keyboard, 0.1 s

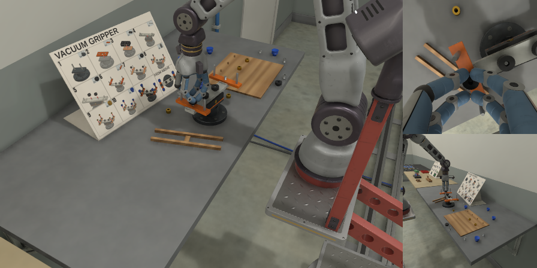R -28 614 907, 0 100 0, 86 0 51, 0, tips 19 -8 146, 18 8 146, -18 8 146, -18 -8 146. Base. Camera 750, 0 65 76, 100 0 0

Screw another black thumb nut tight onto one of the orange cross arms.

> q12 z8
